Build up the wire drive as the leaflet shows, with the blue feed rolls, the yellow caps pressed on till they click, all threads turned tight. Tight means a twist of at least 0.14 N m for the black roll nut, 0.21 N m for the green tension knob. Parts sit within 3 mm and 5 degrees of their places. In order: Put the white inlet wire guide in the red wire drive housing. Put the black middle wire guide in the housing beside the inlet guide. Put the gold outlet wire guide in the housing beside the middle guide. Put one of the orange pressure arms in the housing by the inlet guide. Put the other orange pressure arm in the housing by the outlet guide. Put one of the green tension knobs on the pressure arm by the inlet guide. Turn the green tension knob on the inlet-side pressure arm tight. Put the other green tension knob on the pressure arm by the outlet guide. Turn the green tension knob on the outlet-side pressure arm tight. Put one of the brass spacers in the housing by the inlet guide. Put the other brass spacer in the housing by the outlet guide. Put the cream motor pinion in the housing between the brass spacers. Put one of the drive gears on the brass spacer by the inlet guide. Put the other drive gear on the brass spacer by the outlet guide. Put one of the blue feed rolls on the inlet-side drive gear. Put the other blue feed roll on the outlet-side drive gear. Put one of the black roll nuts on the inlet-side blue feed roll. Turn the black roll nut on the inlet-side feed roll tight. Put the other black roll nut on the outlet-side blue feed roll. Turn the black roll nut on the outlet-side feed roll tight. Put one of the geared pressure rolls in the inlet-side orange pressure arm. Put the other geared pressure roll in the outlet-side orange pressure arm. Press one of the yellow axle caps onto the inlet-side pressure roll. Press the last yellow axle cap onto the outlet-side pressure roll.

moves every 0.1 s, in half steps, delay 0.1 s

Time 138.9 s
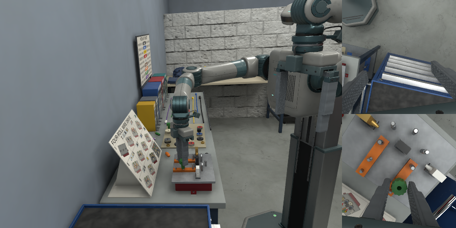C519 R504644495500600500554500416036e524565577 L578564400500600500530500405128e663497407

hold
R501498502
R501498502500500500464
hold
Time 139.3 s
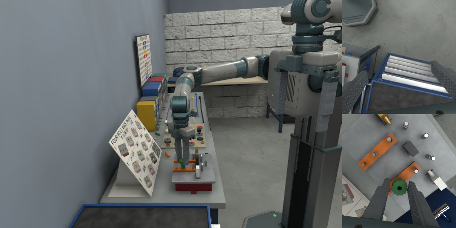C519 R504644495500600500560500420036e524565577 L578564400500600500530500405128e663497407

hold
hold
hold
R501498504500528500500
R501498504500568500500
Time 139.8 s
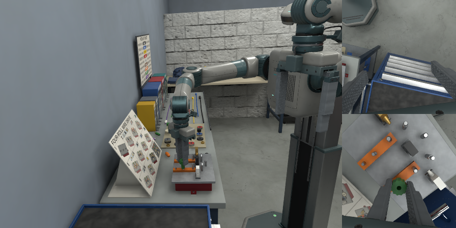C519 R504644494500600500557500418028e524565577 L578564400500600500530500405128e663497407

R501498504500606500500e502494496
R501498504500624500500
R501498504500630500500
R501498504500630500500
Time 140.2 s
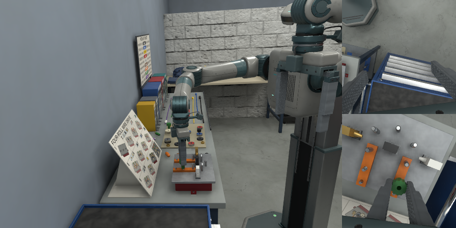C519 R504644494500600500495500400028e524564577 L578564400500600500530500405128e663497407

R501498504500630500500
R501498504500630500500
R501498504500632500500
R501498504500632500500
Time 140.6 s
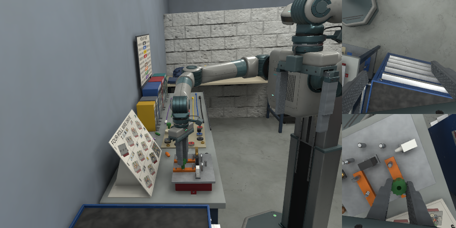C519 R504644494500600500427500432028e524564577 L578564400500600500530500405128e663497407

R501498504500632500500
R501498504500630500500
R501498504500630500500
R501498504500632500500
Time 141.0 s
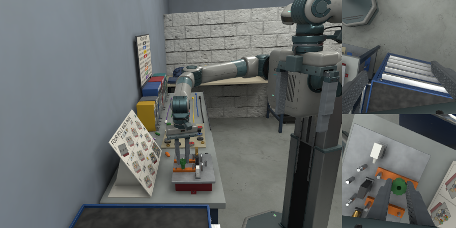C519 R504644494500600500400500502028e524564577 L578564400500600500530500405128e663497407

R501498504500632500500
R501498504500632500500
R501498504500630500500e502498490
R501498504500630500500
